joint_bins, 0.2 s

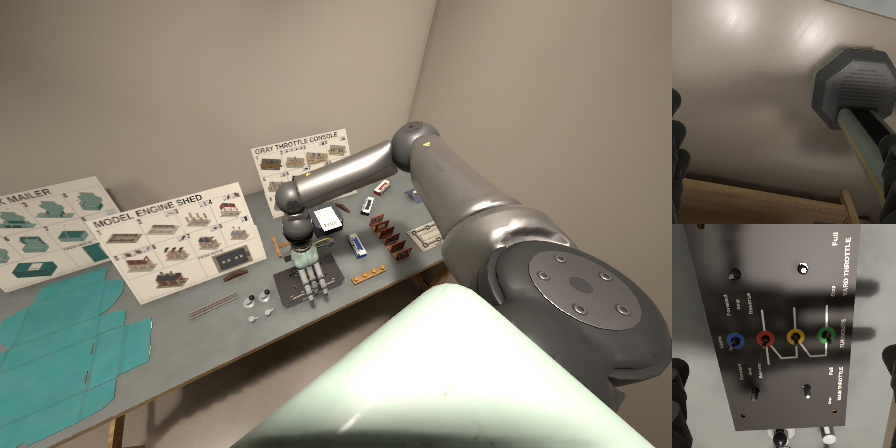R joints 86 36 -109 104 -70 -9 -13, 476 -175 86, 0 -1 -100, -99 16 0, 126, tips 0 -76 145, 23 98 132, 0 74 146, -23 100 132. L joints 12 146 -26 128 -48 37 -146, 318 484 383, 0 0 -100, 0 -100 0, 126, tips 0 76 145, 23 -74 147, 0 -74 147, -23 -74 147. Torso joints 866. Base. Head -34 49. Camera 119 -43 740, 54 -37 -75, -57 -82 0

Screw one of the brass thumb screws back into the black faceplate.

128 128 128 129 128 128 128 255 128 128 128 128 129 128 128 128 128 128 129 127 128 128 128 128 128 128 128 255 128 128 128 128 128 128 128 128 128 128 128 128 128 128 128 128 128 128
